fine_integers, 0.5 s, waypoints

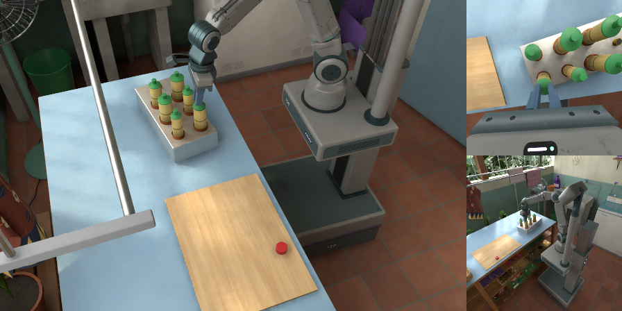R 548 78 996, 13 -4 -99, -1 -100 4, 14. Base. Camera 753 1121 1896, -20 -64 -74, -96 29 0
54759,7759,99563,30958,-38,2066,1443,0,0,0

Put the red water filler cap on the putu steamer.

54705,7756,98843,30961,-38,2079,2843,3,0,2
